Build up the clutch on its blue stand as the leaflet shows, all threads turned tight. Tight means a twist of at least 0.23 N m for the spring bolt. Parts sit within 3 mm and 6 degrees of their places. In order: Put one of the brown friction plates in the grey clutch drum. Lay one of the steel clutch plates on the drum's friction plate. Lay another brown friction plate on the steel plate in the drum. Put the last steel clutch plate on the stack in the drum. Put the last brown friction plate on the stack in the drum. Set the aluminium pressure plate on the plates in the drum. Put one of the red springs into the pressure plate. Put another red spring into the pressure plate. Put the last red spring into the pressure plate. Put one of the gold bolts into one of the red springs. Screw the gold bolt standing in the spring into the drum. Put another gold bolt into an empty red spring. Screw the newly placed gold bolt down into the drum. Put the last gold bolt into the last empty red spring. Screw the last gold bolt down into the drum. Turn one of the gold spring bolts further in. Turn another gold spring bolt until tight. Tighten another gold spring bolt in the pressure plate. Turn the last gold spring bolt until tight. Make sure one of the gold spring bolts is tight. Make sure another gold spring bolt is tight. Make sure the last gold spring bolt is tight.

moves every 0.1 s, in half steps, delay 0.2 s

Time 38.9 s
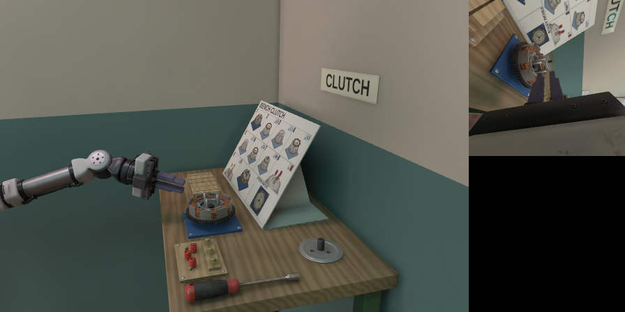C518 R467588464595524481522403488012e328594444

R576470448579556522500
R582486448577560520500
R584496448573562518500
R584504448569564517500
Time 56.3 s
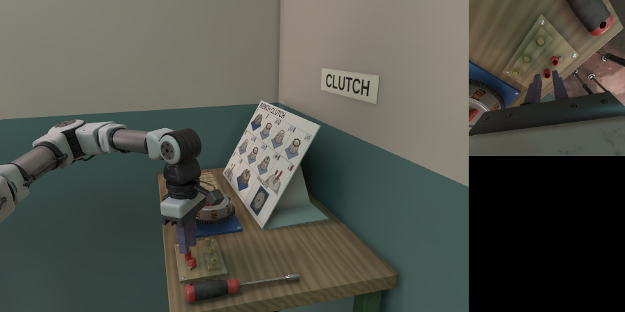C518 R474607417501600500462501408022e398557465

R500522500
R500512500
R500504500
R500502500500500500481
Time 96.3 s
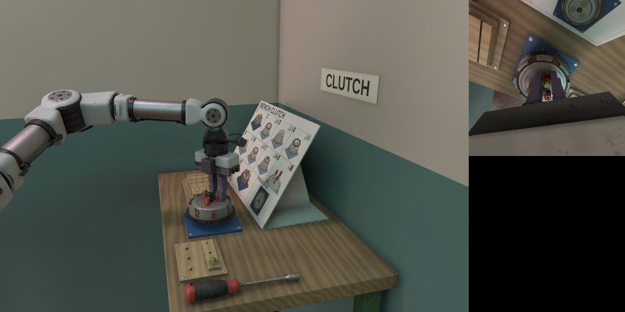C518 R490599463501600500581499441017e399538461

R502536498500598500500
R502536498500604500500
R502536498500604500500
R500536498500604500500
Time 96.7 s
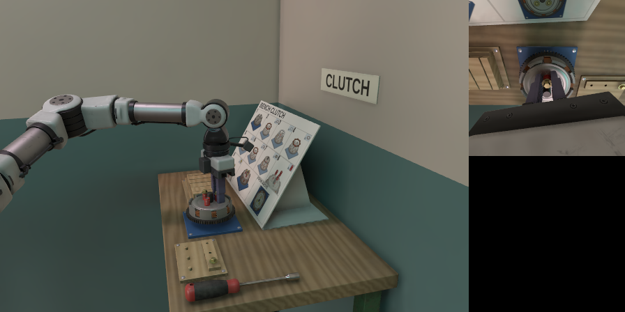C518 R490600463501600501536500407017e399541462

R502536498500600500500
R500532498500588502500
R500518498500556500500
R500502498500524500510
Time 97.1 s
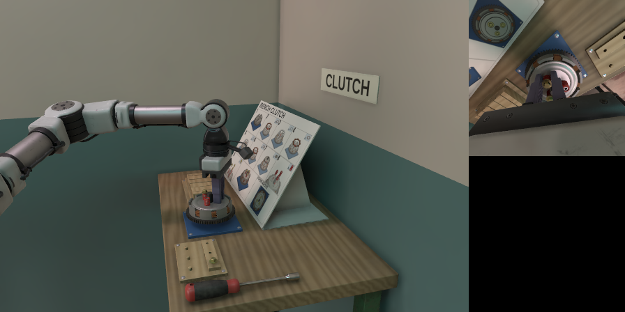C518 R490600463501600500467501406017e399545463

R500496498500506500508
R500494498500502500500
hold
hold
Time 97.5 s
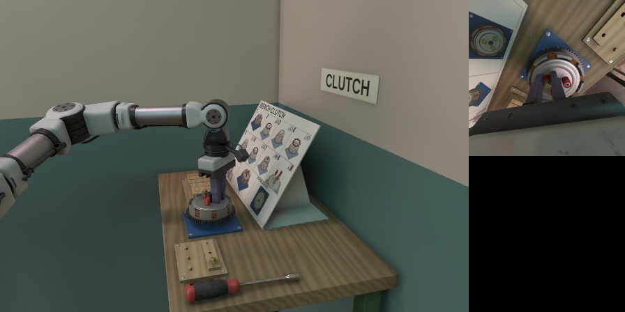C518 R490600462501600500452500413017e399546463

hold
hold
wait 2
R500472500
R500446498500498500497
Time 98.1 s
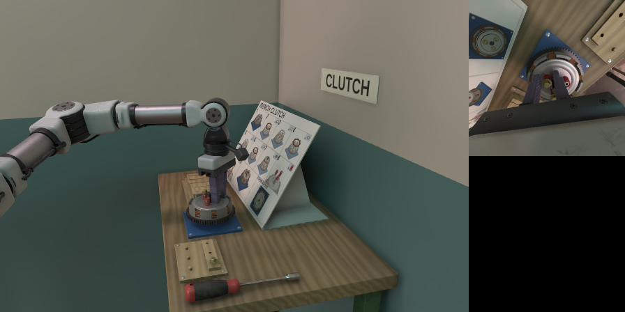C518 R490599462501600500451501413025e399545463

R500448476500484500500
R498474452500468500500
R498492418500448500500
R496500391500432500500
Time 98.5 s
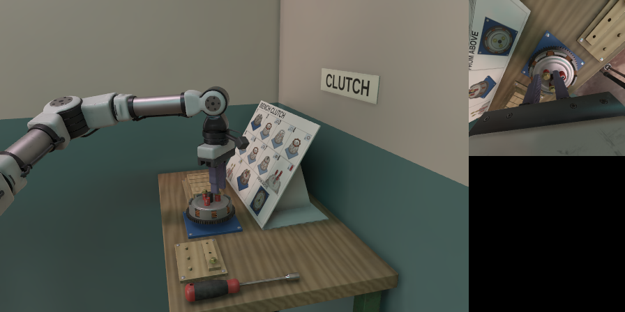C518 R490591460501600500455501411022e399541462

R496508373500422502500e519492493
R494516369500418502500e531504494
R496530371500416500500e538518497
R496542377500416500500e545516493
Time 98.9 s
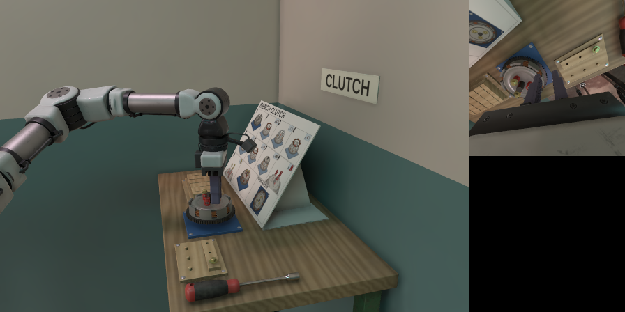C518 R490590443501600501491501400022e401537460

R498558402498422500500e541514493
R497570432498434500500
R499566466498460500500
R499548490
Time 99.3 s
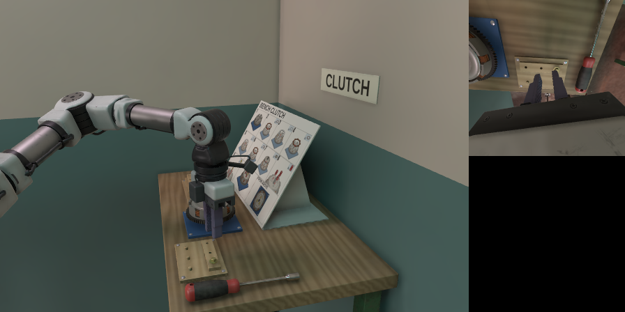C518 R489599414500600501554500416022e409539458

R500526500
hold
hold
hold
